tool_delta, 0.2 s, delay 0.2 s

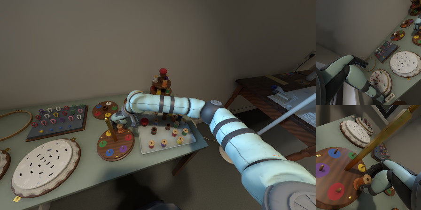R -149 465 294, 0 100 0, -100 0 6, 19, tips 13 22 104, 20 55 105, 5 53 105. L -487 180 -24, 0 100 0, 33 -1 -95, 81, tips 13 10 103, 18 -89 104, 3 -90 105. Base. Head -20 31. Camera 519, 6 71 70, 100 -9 0

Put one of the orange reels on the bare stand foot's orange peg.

R500500507500500500504t500499500i500502500m500502500 B500500500
